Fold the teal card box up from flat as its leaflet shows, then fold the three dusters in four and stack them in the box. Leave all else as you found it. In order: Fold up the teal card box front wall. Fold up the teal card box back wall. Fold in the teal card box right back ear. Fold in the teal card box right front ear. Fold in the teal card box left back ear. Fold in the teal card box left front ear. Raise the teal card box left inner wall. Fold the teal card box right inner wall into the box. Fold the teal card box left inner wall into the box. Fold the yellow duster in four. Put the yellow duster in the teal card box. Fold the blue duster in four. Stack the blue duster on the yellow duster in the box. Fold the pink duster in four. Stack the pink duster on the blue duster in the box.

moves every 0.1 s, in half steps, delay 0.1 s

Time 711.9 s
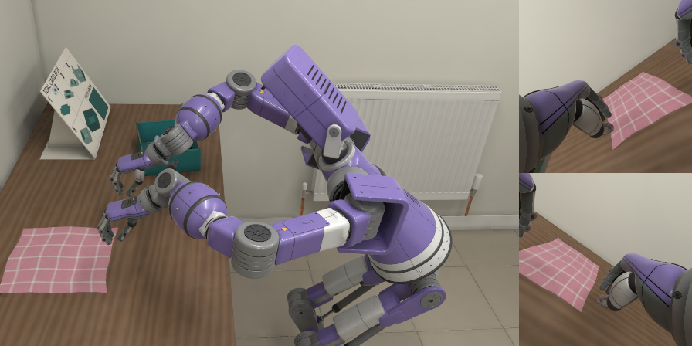C532 R421722574474597498404474491010t515534624i521559625m504560626r487560621e499668640 L426722524474597497596526509011t515466624i521441625m504440626r488440622e513684473

B500513500
B500510500
B499507500
B499504500
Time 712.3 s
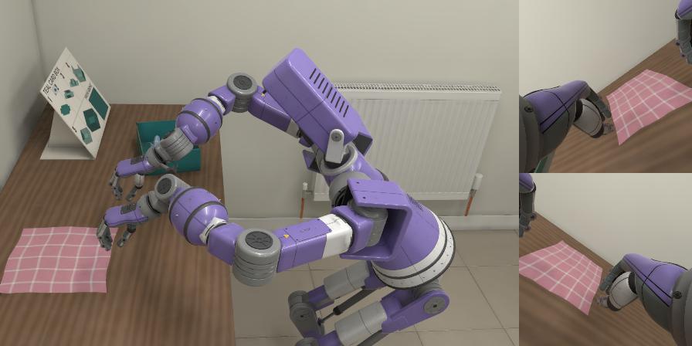C532 R422722569474597498404474491010t515534624i521559625m504560626r487560621e500668634 L426722519474597497596526509011t515466624i521441625m504440626r488440622e514684467

hold
hold
R493508500 L493508500
R488516499 L488516499
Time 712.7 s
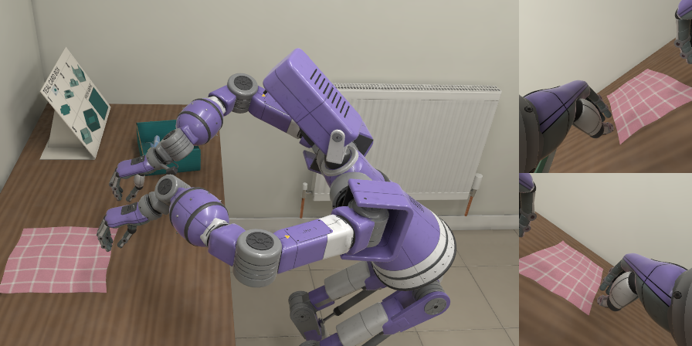C532 R422723569474597498404474491010t515534624i521559625m504560626r487560621e500668633 L426723519474597497596526509011t515466624i521441625m504440626r488440622e514685467

R481526496 L481526496
R475534496 L475532496
R472538497 L472538494
R471536496 L474538495
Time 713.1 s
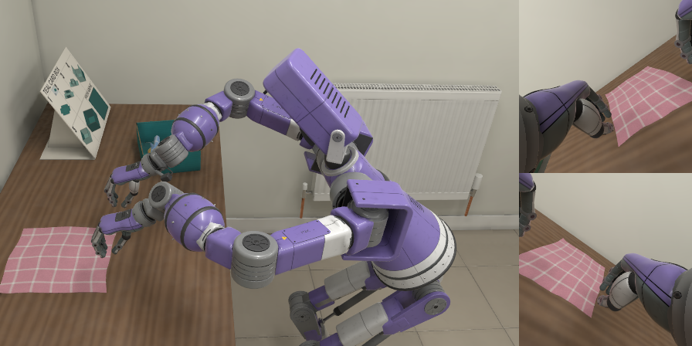C532 R417729568474597498404474491010t515534624i521559625m504560626r487560621e497673630 L421729518475597497596525509011t515466624i521441625m504440626r488440622e512688469

R474534495 L474536495
R474536495 L472536497
R472536497e490522477 L472536497
R471536496e491522476 L472536494
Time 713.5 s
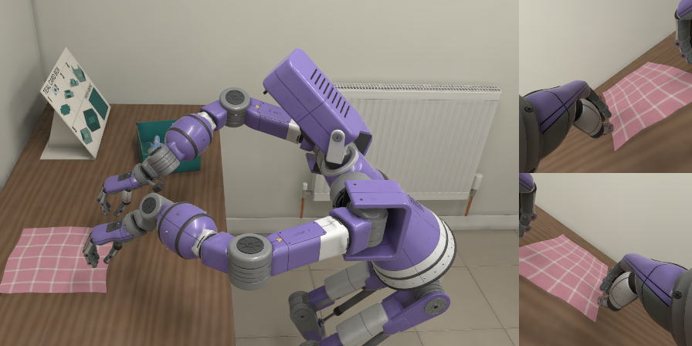C532 R411737567474597498404474491010t515534624i521559625m504560626r487560621e495678626 L416737517475597497596525509011t515466624i521441625m504440626r488440622e510692472

R472538494e490522473 L472536494
R472536497 L474536495e490516520
R472536497 L472538497e490516523
R474532495 L472532497e492514524
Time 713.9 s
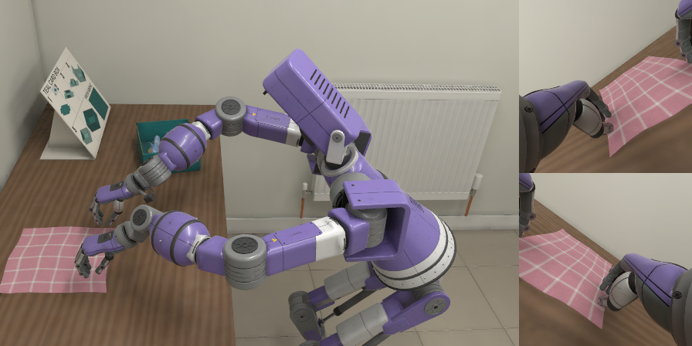C532 R406743566474597498404474491010t515534624i521559625m504560626r487560621e493682621 L410743516475597497596525509011t515466624i521441625m504440626r488440622e509695476

R480532497 L480530497
R484520498 L485518496
R493510500 L493512500502500501500
hold
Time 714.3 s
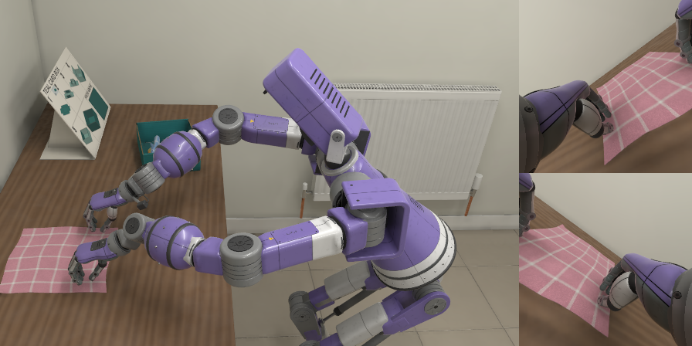C532 R402749565474597498404474491010t515534624i521559625m504560626r487560621e492687616 L406749515475597497596526509011t515466624i521441625m504440626r488440622e507699480

hold
hold
R497504500 L498504499
R496510499 L496508499
R494512498 L494510501
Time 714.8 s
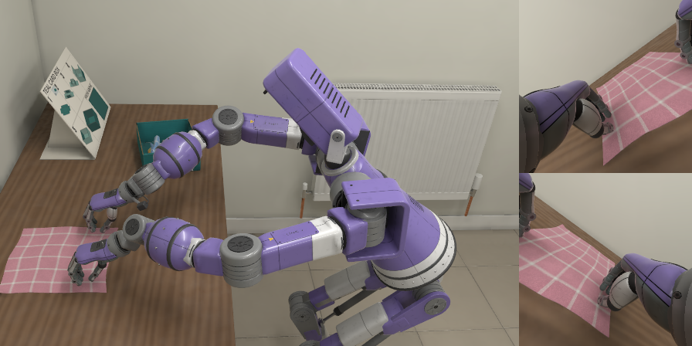C532 R401749565474597498404474491010t515534624i521559625m504560626r487560621e492687616 L406749515474597498596526509011t515466624i521441625m504440626r488440622e507699480

R494510501 L494510501
R497506500
hold
hold
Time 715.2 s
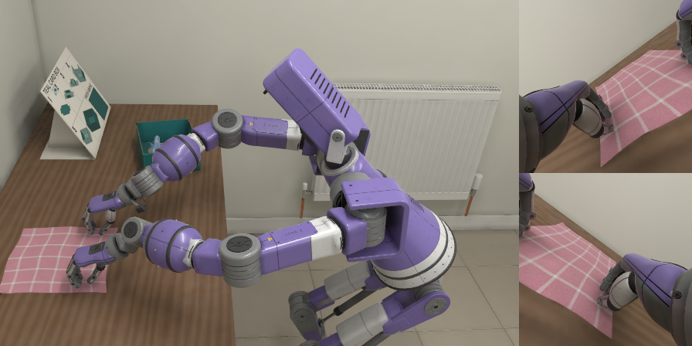C532 R401751565474597498404474491010t515534624i521559625m504560626r487560621e492689615 L405751515474597498596526509011t515466624i521441625m504440626r488440622e506700482

hold
hold
hold
R501500498
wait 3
L500502500
R500502500
R500504500 L498504499
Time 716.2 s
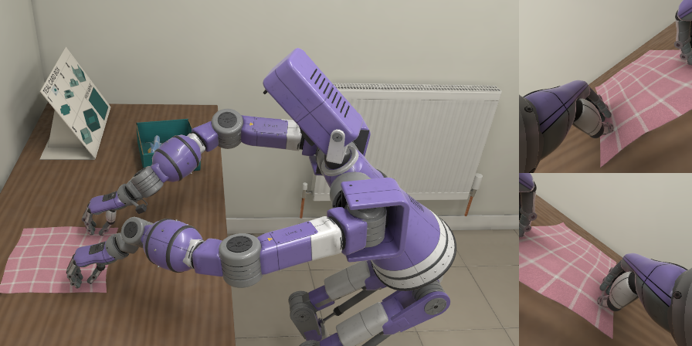C532 R401751565474597498404474491010t515534624i521559625m504560626r487560621e492689615 L405751515474597498596526509011t515466624i521441625m504440626r488440622e506700482

L498504499
L499506502
R498502499 L499504502
R497504500 L500506500
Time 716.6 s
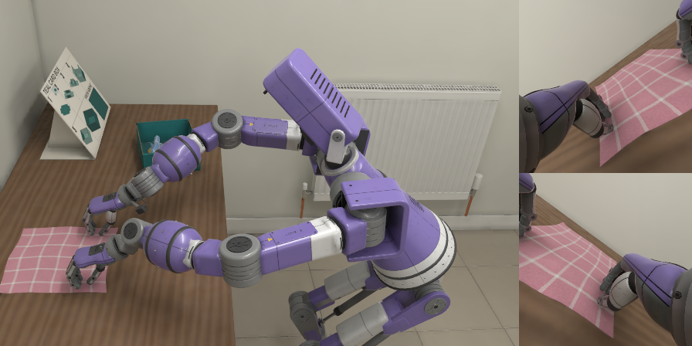C532 R401752565474597498404474491010t515534624i521559625m504560626r487560621e492689615 L405752515474597498596526509010t515466624i521441625m504440626r488440622e506700482

L498506499
hold
Lt501501500
hold
Rt500499500
hold
B496500500
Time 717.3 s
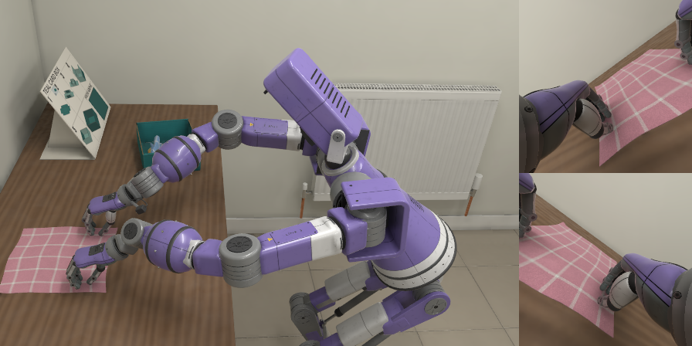C532 R401752565474597498404474491010t515535624i521559625m504560626r487560621e492689615 L405752515474597498596526509010t514466624i521441625m504440626r488440622e506700482

B484501500
Lt502502501 B468501499
Rt500495502 Lt501506502 B454501499
Rt500494502 Lt500507503 B446501499
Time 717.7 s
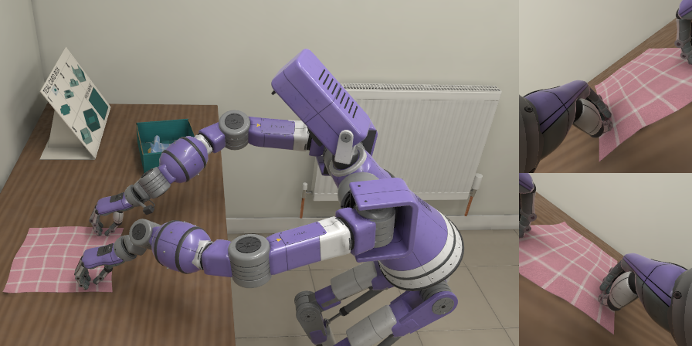C532 R412752566474597498404474491007t515537623i521559625m504560626r487560621e503689615 L416753516474597498596526509006t516461623i521441625m504440626r488440622e518701483

Rt500494502 Lt500508503 B447501499
Rt500496501 Lt500507502 B455501499
Rt500496501 Lt499506501 B468500499
Lt499506501 B484500500
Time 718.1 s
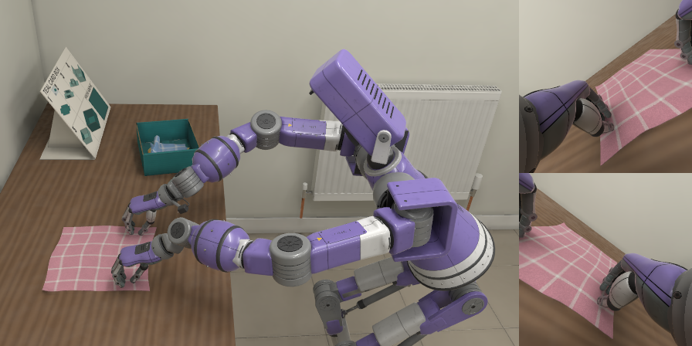C532 R432752568474596498404474491012t515533625i521559625m504560626r487560621e523689617 L436752518474596498596526508011t516466625i521441625m504440626r488440622e537701485

Rt500498500 Lt499505500
hold
Rt500499500
Lt499501500
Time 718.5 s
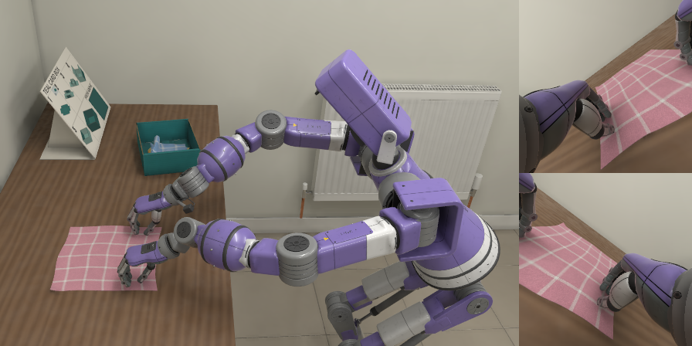C532 R432752568474597498404474491012t515532625i521559625m504560626r487560621e524689617 L437752519474597498596526509014t515469625i521441625m504440626r488440622e538700485

Lt499500500
Rt499500500 Lt499499500
Rt500501500 Lt499499500
Lt499499500
Lt499499500
Lt499499500
R503502500 L503502500
R510502500 L510502500t500499501
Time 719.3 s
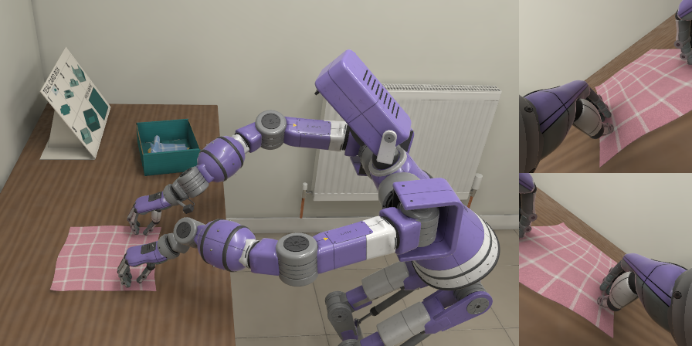C532 R433752568474597498404474491010t515534624i521559625m504560626r487560621e524689617 L437752519474597498596526509011t515466624i521441625m504440626r488440622e538700485

R520504503 L519504502t500500501
R534506505 L532506504
R542506504 L542508504
R543508502 L545508504t500505501
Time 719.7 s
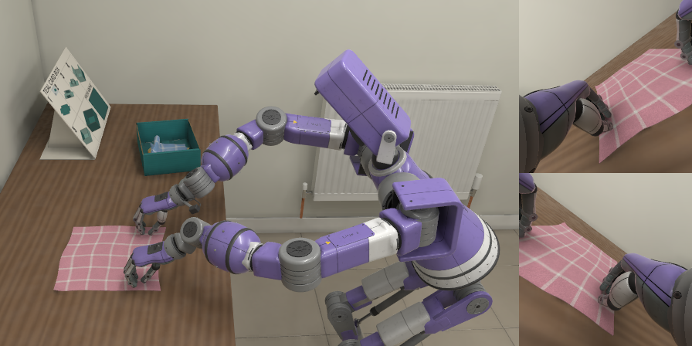C532 R439752569474596498404474491007t515537624i521559625m504560626r487560621e525688623 L443752519474596498596526509006t515461624i521441625m504440626r488440622e540701479

R545510504t499495501 L545510504t500506501
R544512505t499494501 L542512504t499508501
R544512505t499492502 L544514505t499510502
R546512505t499490503 L546514505t499512502
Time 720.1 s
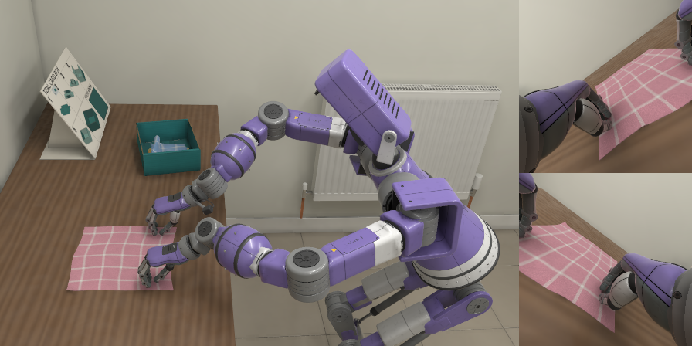C532 R447753569473596498404473492004t515540622i521559625m504560626r487560621e526687628 L451753520473596498596527509004t515459623i521441625m504440626r488440622e543701474

R546512505t499488503 L548514503t499514503
R546514505t499486503 L546516502t499515503
R545516504t500485503 L545516504t499517504
R546516505t500484504 L545516504t499518504
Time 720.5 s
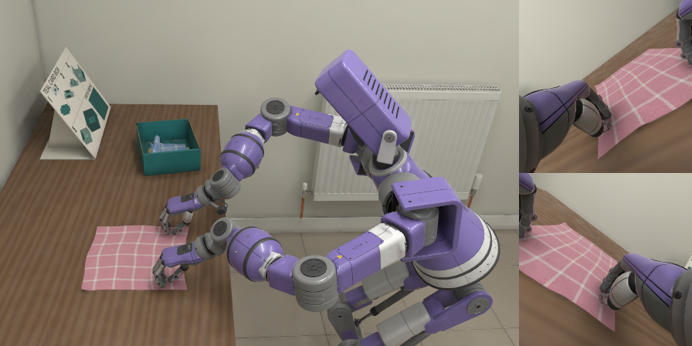C532 R457753570473596498404473492004t515540622i521559625m504560626r487560621e528687636 L461753521473596498596527509003t515459622i521441625m504440626r488440622e548703468

R546518505t500483504 L546518505t499520505
R548518506t499481504 L546518505t499521505
R548518506t499480504 L548520503t499523505
R548520506t499479504 L548520503t498524505
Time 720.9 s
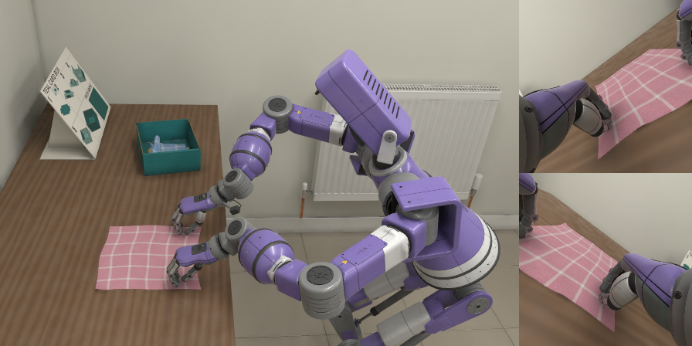C532 R466753571473596497404473492005t516540622i521559625m504560626r487560621e530687640 L470753522472596498596528509004t516459622i521441625m504440626r488440622e551704464

R549520504t499478504 L549522504t498525504
R549520504t499477504 L549522504t498527504
R548520506t499476505 L550524503t498528504
R548522506t499475505 L549522504t498529504
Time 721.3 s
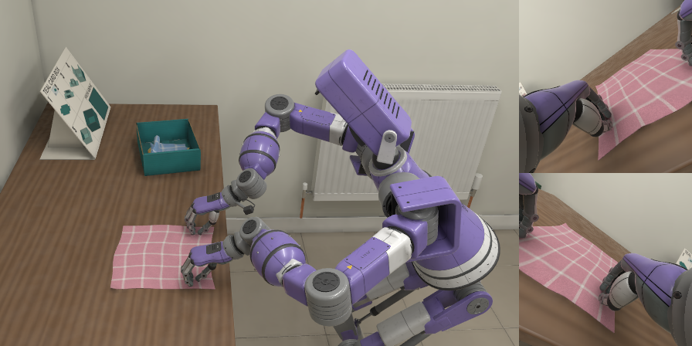C532 R476753572472596497404472492006t516539623i521559625m504560626r487560621e532688644 L479753523472596498596528509005t516460623i521441625m504440626r488440622e554705460

R549522504t499474504 L549522504t498530504
R551522506t498473504 L549524504t498531504
R548522506t498471503 L548524503t498531503
R538522506t498471503 L540524503t498532503
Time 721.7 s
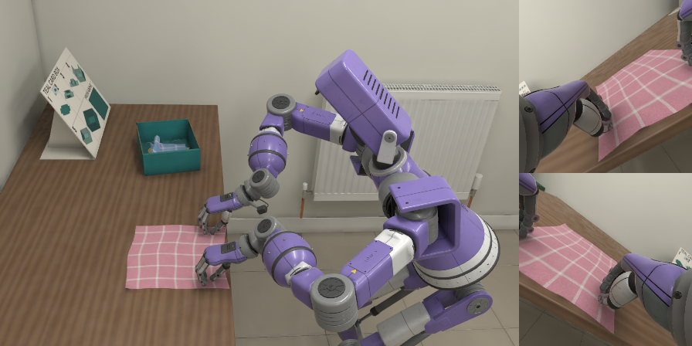C532 R485752573472596497404472492006t515538624i521559625m504560626r487560621e534689647 L488753524472596498596528509006t515462623i521441625m504440626r488440622e557706458

R528522503t498471503 L529522502t498532503
Rt499472503 L517524500
Rt499472503 Lt498531503
hold
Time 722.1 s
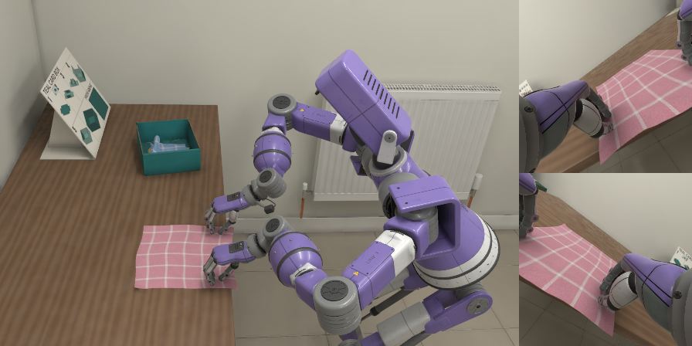C532 R488752573472596497404472492009t515536624i521559625m504560626r487560621e534689648 L491752524472596498596528509009t515464624i521441625m504440626r488440622e558706457

Lt499530502
L506524499t499530502
R506520502 L506522499
R508518503 L507520500t499529502
R508518503t500474502 L510518500t499528502
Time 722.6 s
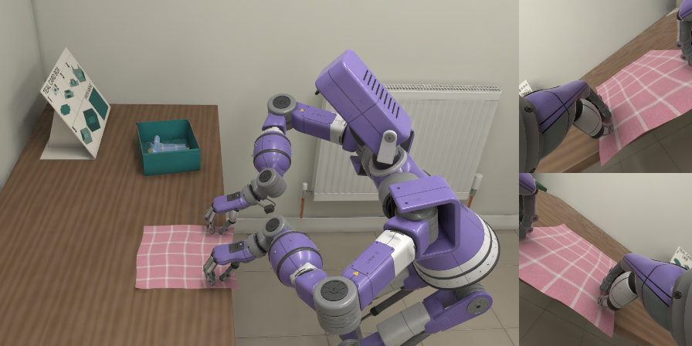C532 R488752573473596497404473492011t515533625i521559625m504560626r487560621e534689648 L492752524473596498596527509011t515467624i521441625m504440626r488440622e558706457

R508518503 L513518500t499526502
R509520502t500477501 L511520498t499523502
Rt500480501 L510520500t499521502
Rt500482501 Lt499520502
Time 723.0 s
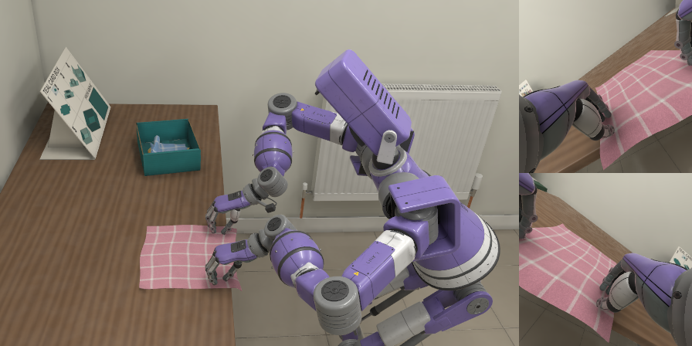C532 R489751573473596497404473492015t515529625i521559625m504560626r487560621e534689648 L493752524473596498596527509015t515470624i521441625m504440626r488440622e558706456

Rt500483502 Lt499519502
Rt500484502 Lt499518502
Rt500485502 Lt499517503
R503516502t500486502 L504516501t500516503
R503506502t500487503 L503506500t500515502
R503494502t500488503 L503496500
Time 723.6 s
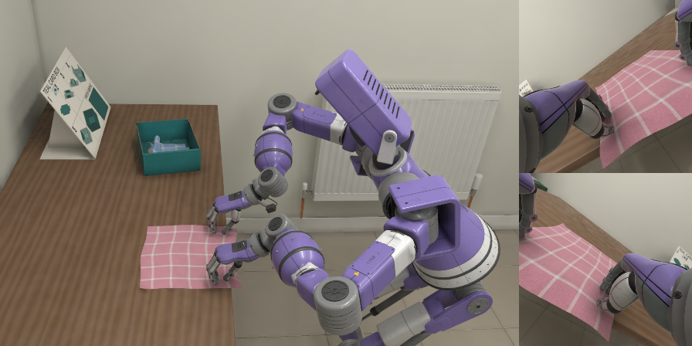C532 R489752573473596498404473492015t515530624i521559625m504560626r487560621e534689649 L494752524473596498596527509013t515469625i521441625m504440626r488440622e558706456

R502486501t500491502e502484504 L503488500t500513501
R500484500t500496500 L501484498t500506501
R500488500t500509499 L498486499t500494500
Rt500513498 Lt500486498
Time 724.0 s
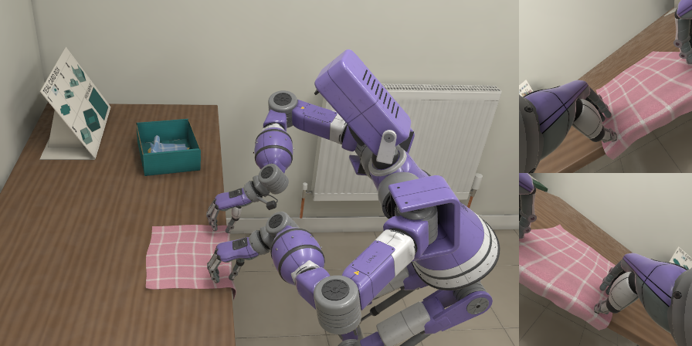C532 R490749573474597498404474491024t515520627i521559625m504560626r487560621e535686649 L494749524474597498596526509027t515482627i521441625m504440626r488440622e558705456

R500500500t500511498 Lt500486498
Rt500506498 Lt500491498
hold
Rt500501500
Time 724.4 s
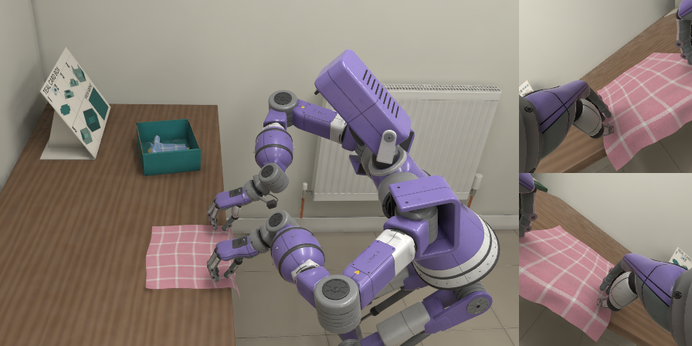C532 R490749573474597498404474491011t515533624i521559625m504560626r487560621e535686649 L494749524474597498596526509012t515467625i521441625m504440626r488440622e558705456

hold
hold
hold
hold
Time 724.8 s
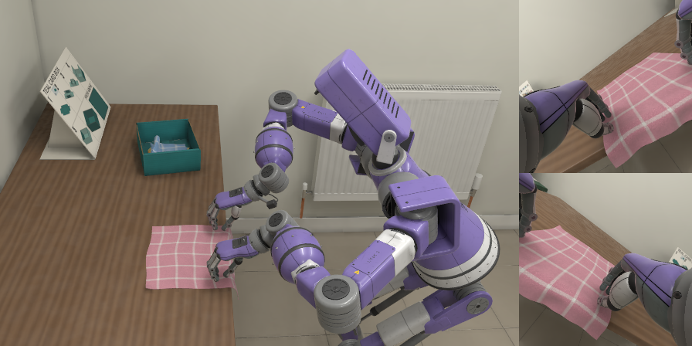C532 R490749573474597498404474491011t515534625i521559625m504560626r487560621e535686649 L494749524474597498596526509011t515466624i521441625m504440626r488440622e558705456

hold
hold
hold
hold
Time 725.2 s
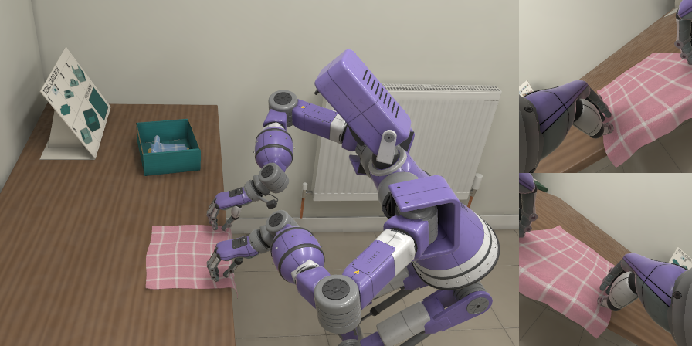C532 R490749573474597498404474491011t515534625i521559625m504560626r487560621e535686649 L494749524474597498596526509011t515466624i521441625m504440626r488440622e558705456

hold
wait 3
R486498499501500496500 L488500499501500496500
R470496500500500490500 L472498497502500491500e488488509
R450496500501500486500 L454496495502500487500e481482516
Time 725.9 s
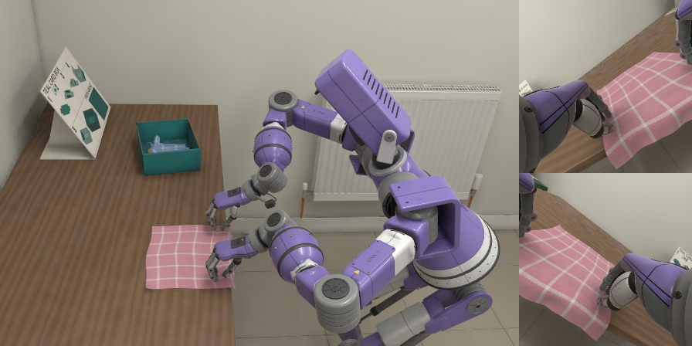C532 R487748573477597498403477491011t515534625i521559625m504560626r487560621e534686648 L491749524477597498597523509011t515466624i521441625m504440626r488440622e557704457

R439496502500500483500 L441496496500500483500e474480521
R433498499500498483500 L436498495502500481500e471486528
R433500499500498483500 L435500494502498481500e470488530
R434506501500500483500 L436506495502500484500e469492534
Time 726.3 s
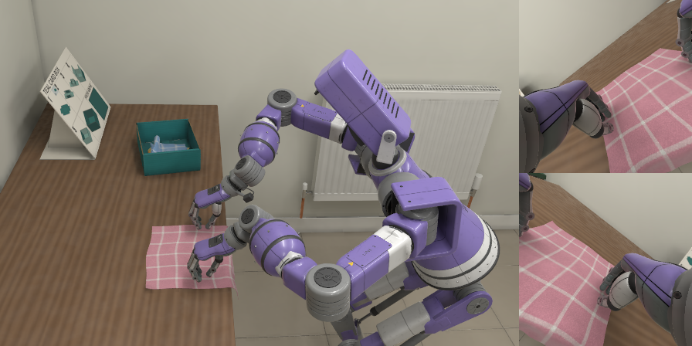C532 R476748573488599499401488491011t515534625i521559625m504560626r487560621e533684646 L481748523489599499599511509011t515466624i521441625m504440626r488440622e553701461

R437510500502500484500 L437510498502500487500e470496537
R447512500501500488500 L447510498501500488500
R462510501500500493500 L462510497502500491500
R482506501 L481506498
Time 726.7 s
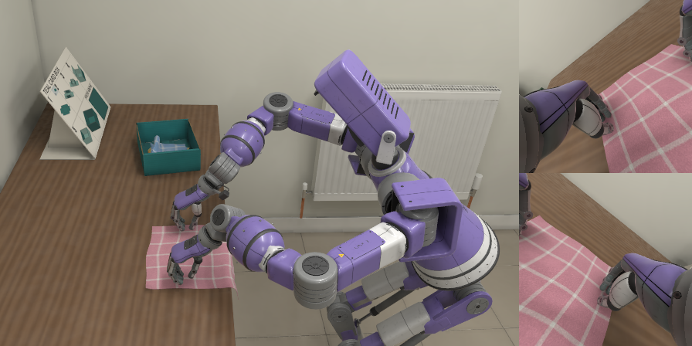C532 R464750574499600500400499491011t515534625i521559625m504560626r487560621e530684639 L469750522499600500600501509011t515466624i521441625m504440626r488440622e547700468

R496502499500500500500
L500500500
hold
hold
hold
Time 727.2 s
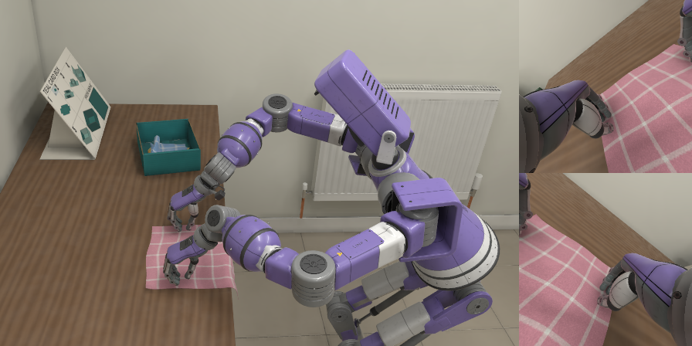C532 R463751574500600500400500491011t515534625i521559625m504560626r487560621e529685637 L468751522500600501600500509011t515466624i521441625m504440626r488440622e546700470

L500502500
R500502500 L500504500
R500504500 L500504500
R500506500 L500504500
R500506500 L500506500
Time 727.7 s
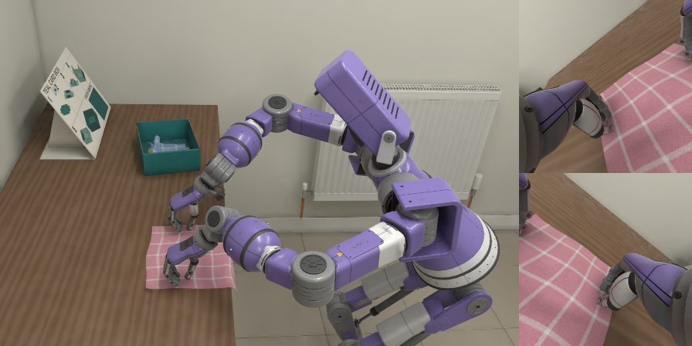C532 R463751574500600500400500491011t515534625i521559625m504560626r487560621e529685637 L468751522500600501600500509011t515466624i521441625m504440626r488440622e546700470

R500506500 L500506500
L500506500
R500504500 L500504500
R500504500 L500504500
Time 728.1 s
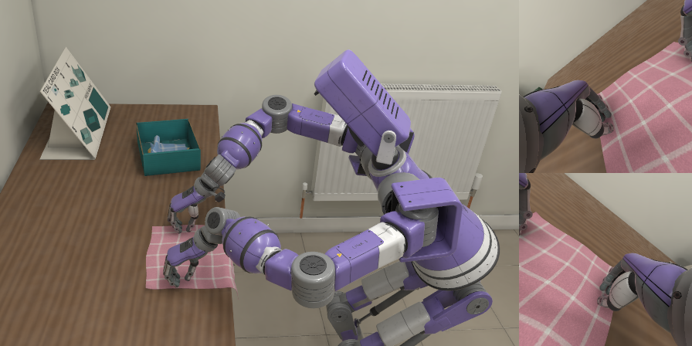C532 R463752574500600500400500491011t515534625i521559625m504560626r487560621e529685637 L468753522500600501600500509011t515466624i521441625m504440626r488440622e546701470

R500506500 L500504500
L500506500
R500504500
R500500500 L500500500
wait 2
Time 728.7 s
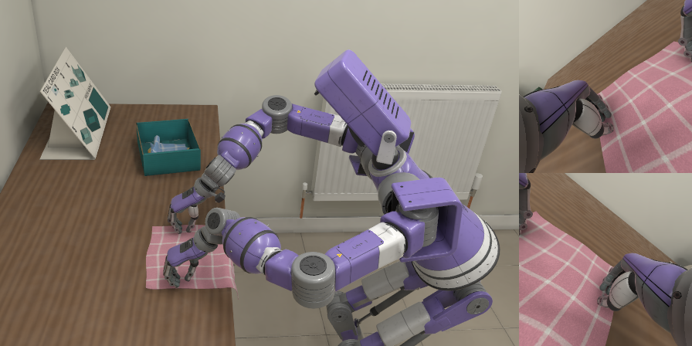C532 R463753574500600500400500491010t515534625i521559625m504559626r487560621e529686637 L468753522500600501600500509011t515466624i521441625m504441625r488440622e546701470

hold
hold
Lm500499500
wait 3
R499502502 L500502500
R499504502 L500504500
R497504500 L497504500
R494504498 L494504501
R491504498 L491504498
R490504500 L491504498
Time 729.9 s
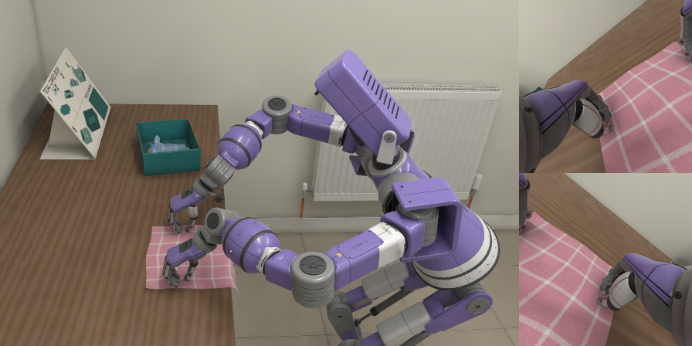C532 R462753573500600500400500491011t515534625i521559625m504559625r487560621e529686636 L467753522500600501600500509011t515466624i521441625m504441625r488440622e545701470

R490504500 L488504499i500499500
R488504499 L488504499m499499501
R490504497t500501499m500501499 L490504500t500499500
R491504498 L493504500
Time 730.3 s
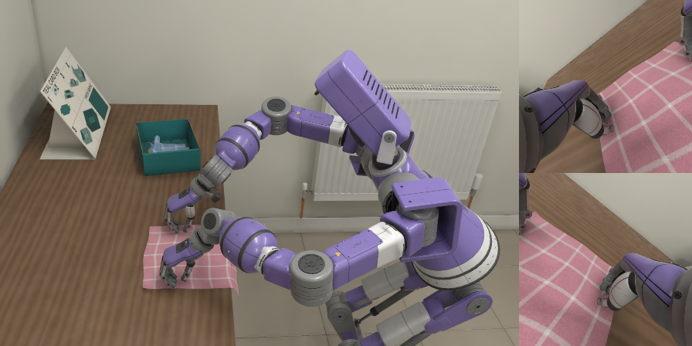C532 R460753573500600500400500491011t515533625i521559625m504559625r487560621e528686636 L465753522500600501600500509011t515467624i521441625m504441625r488440622e545701471

Rm500501500 Lt501499500i500499501
Rm500500501 Lt501499500m500498501
Rt500503500i500499500r500496500 L498504499
Rt501507498i500497499m500499499r500495500 Li500498500
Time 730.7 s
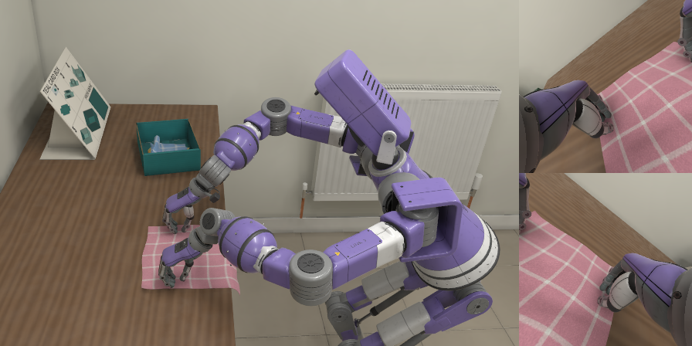C532 R459753573500600500400500491010t515534624i521559625m504560625r487560621e528687635 L465753522500600501600500509010t515466624i521441626m503441625r488440622e544701472

Rt501511497i500494498m500498499 L498504499m501498501
Rt501507498i500496499
Rt500502500r500499500
Rt499491503i500505502m500502502r500505500
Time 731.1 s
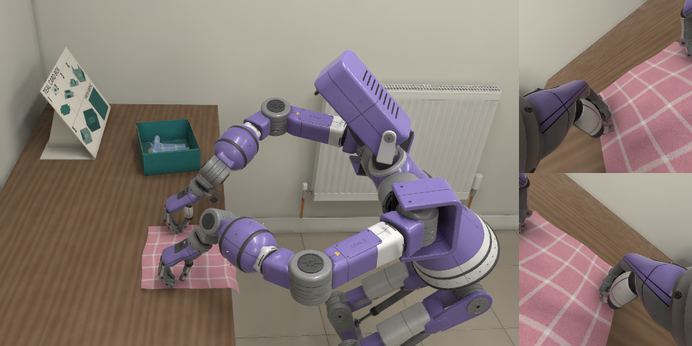C532 R459753573500600500400500491000t516543622i521555624m504558624r487555621e528687635 L464753522500600501600500509010t515466624i521440625m504441625r488440622e544701472

hold
R500492500t499488501i500511501m500508501r500509500 L500496500t500506500i500493500m500492501r500495500
R500480500t500483500i500517500m500516500r500512500 L500482500499500502500t500513500i500486500m500484500r500489500
R516466505495500506500t500482500i500518500m500516500r500511500 L514466498501500508500t500517500i500484500m500479500r500489500
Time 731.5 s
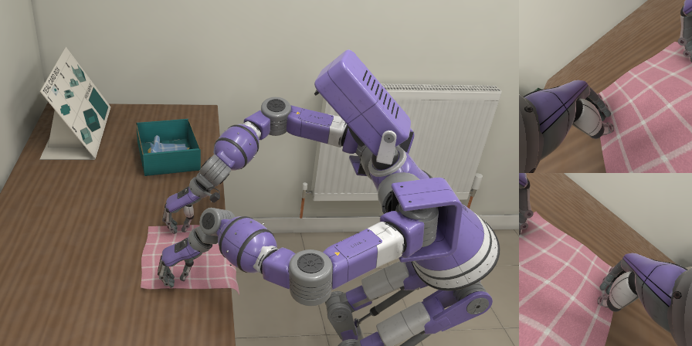C532 R459751573500600500400500491022t515529624i521566625m504566625r487565621e528686635 L464751522499600500600501509023t515471625i521433625m504433626r488435622e544701471

R546458509490500517500t500484500i500515500m500515500r500512500 L545458496506500519500t500516500i500486500r500488500
R570464513485498526500i500507500m500508500r500512500e538488576 L572466497510500527500m500494500r500489500
R583476513484498528500 L586478495511502528500i500497500
R586492512484496528500r500504500 L586490495510504530500t500501500
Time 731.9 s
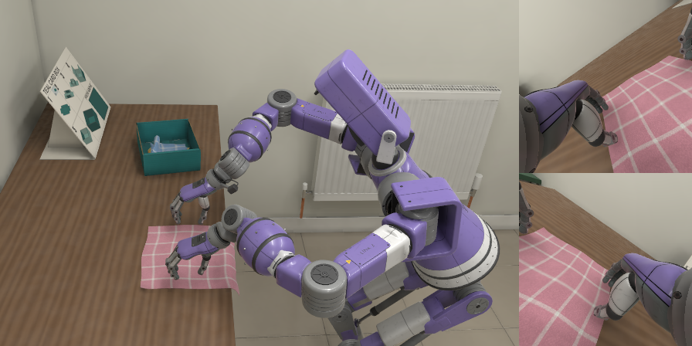C532 R472744575483598490402482491051t515514624i521580625m504580625r487580622e535684650 L477744521482598506598518509052t515487625i521420625m504419626r488421622e555701459

R583500513485496526500 L584500495510504530500e565518444
R582502514486496529500 L584502498509504532500
R579502512486496529500e541538548 L581502499509504532500
R572504511486496529500e540538543 L574504498509504532500
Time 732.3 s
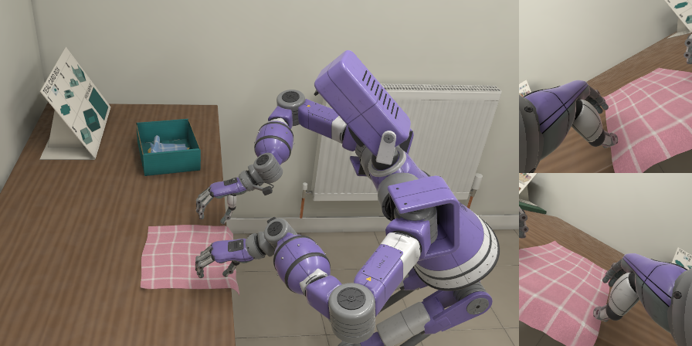C532 R488743578463591480408461491052t515513624i521580625m504580625r487581622e544692662 L493743521460591513592539509052t515487625i521420625m504419626r488420622e568706448

R564510511486494529500e541542538 L567508498510506530500
R560518510486494529500e540550533 L561516498510508530500
R556524509486492529500e540550527 L557522498509508532500
R547528508488492526500 L548528499507506528500
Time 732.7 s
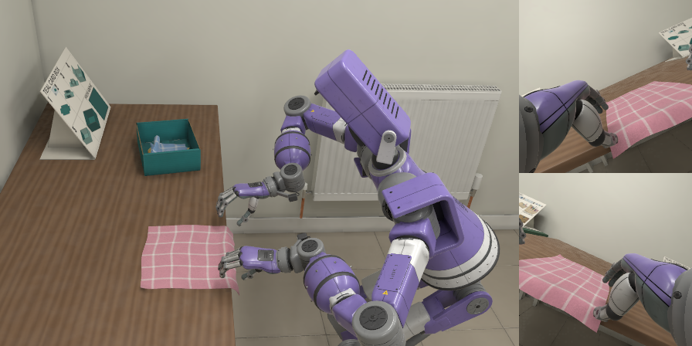C532 R499744579448580470418444492052t515513624i521580625m504580625r487581622e551699667 L504745521444580520583556508052t515487625i521420625m504419626r488420622e579710444

R534526508492494521500 L534524501506506522500
R519520504495498514500 L520518500502504514500
L508510499501502506500
hold
